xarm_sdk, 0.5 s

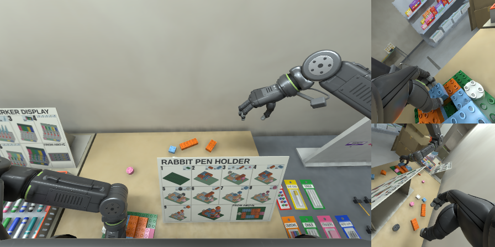R 449 -222 332, 0 0 -100, 7 100 0, 51, tips 13 8 105, 20 71 105, 6 71 105, -8 34 55, -18 33 50. L 128 230 50, 0 2 -100, 100 -10 0, 26, tips 14 -21 104, 20 -59 105, 6 -59 105, -9 -36 47, -19 -35 42. Base. Head 0 52. Camera 129 -1 703, 62 0 -78, 0 -100 0
right.set_servo_cartesian([449.2, -222.2, 332.0, 180.0, -0.1, 175.8])
right.set_gripper_position(540)
right.move_thumb(12.8, 7.5, 104.6)
right.move_index(19.6, 71.2, 105.1)
right.move_middle(5.5, 71.5, 105.3)
right.move_ring(-8.4, 33.6, 55.4)
right.move_little(-18.1, 32.6, 49.9)
left.set_servo_cartesian([128.2, 229.8, 50.2, -179.8, -0.9, 84.3])
left.set_gripper_position(272)
left.move_thumb(13.7, -20.9, 104.2)
left.move_index(20.4, -59.4, 105.1)
left.move_middle(6.0, -59.3, 104.7)
left.move_ring(-8.7, -35.8, 47.3)
left.move_little(-18.6, -34.7, 42.5)
base.move(0.0, 0.0, 0.0)
head.move(0.0, 51.6)

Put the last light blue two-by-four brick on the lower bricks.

right.set_servo_cartesian([449.1, -222.5, 332.2, 180.0, -0.1, 175.8])
right.set_gripper_position(543)
right.move_thumb(13.0, 7.7, 104.6)
right.move_index(20.4, 71.8, 105.4)
right.move_middle(5.5, 71.3, 105.2)
right.move_ring(-8.4, 33.6, 55.6)
right.move_little(-17.5, 32.8, 49.1)
left.set_servo_cartesian([128.6, 231.2, 49.2, -179.7, -0.9, 84.4])
left.set_gripper_position(117)
left.move_thumb(16.8, -49.0, 93.2)
left.move_index(18.5, -45.5, 101.1)
left.move_middle(5.2, -47.4, 100.7)
left.move_ring(-9.0, -36.2, 47.7)
left.move_little(-18.3, -34.7, 42.4)
head.move(0.2, 51.7)
